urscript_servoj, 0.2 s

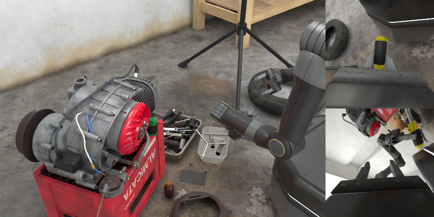R joints 25 3 37 102 -105 -165, 457 -36 315, -21 95 23, -67 3 -74, 58. L joints 3 4 83 45 -101 -147, 357 123 188, -24 -64 -73, -56 70 -43, 30. Torso joints 229. Camera -332 1043 1117, 67 -47 -58, -60 -80 -4
servoj([0.4450, 0.0543, 0.6518, 1.7815, -1.8327, -2.8840]) # right
rq_move(120) # right
servoj([0.0509, 0.0624, 1.4510, 0.7774, -1.7579, -2.5690]) # left
rq_move(184) # left
set_torso([0.229])

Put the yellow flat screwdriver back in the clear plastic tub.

servoj([0.4440, 0.0553, 0.6535, 1.7823, -1.8336, -2.8829]) # right
servoj([0.0186, 0.0300, 1.4291, 0.5009, -1.7470, -2.6507]) # left
rq_move(254) # left
